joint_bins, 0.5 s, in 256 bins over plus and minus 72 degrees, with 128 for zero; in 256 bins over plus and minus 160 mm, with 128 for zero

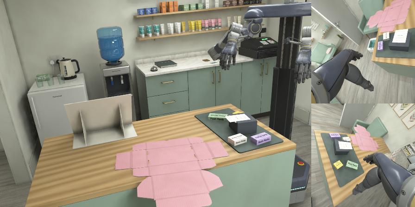R joints 51 60 -61 115 43 -99 38, 484 -214 1169, 0 0 -100, 100 0 0, 96, tips 15 -12 123, 21 106 124, 4 106 125, -13 107 122, -28 104 102. L joints -2 42 -3 97 -1 -103 5, 561 170 1149, 0 0 -100, -100 0 0, 96, tips 15 12 123, 21 -106 124, 4 -106 125, -13 -107 122, -28 -104 102. Torso joints 731. Base. Camera 2010 335 1555, -75 -56 -35, -57 81 -8

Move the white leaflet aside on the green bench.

128 128 128 128 128 128 128 255 128 128 128 128 128 128 128 128 128 128 128 128 128 128 128 128 128 128 128 128 128 128 255 128 128 128 128 128 128 128 128 128 128 128 128 128 128 128 128 83 9 154
